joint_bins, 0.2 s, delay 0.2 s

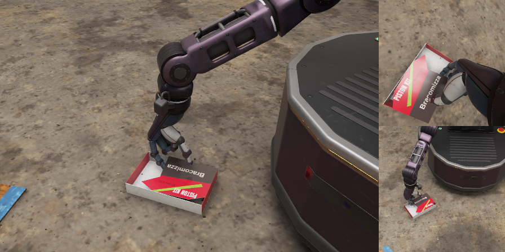R joints -2 14 16 63 15 -58 41, 314 -311 37, -17 51 -84, 42 -74 -53, 32, tips 15 6 104, 18 72 105, 5 30 61, -7 28 56, -16 28 53. Torso joints 160. Camera 569 121 496, -45 -67 -59, -83 56 0

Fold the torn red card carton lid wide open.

117 126 130 158 127 109 134 100 128 128 128 128 128 128 128 128 128 128 128 128 128 128 128 128
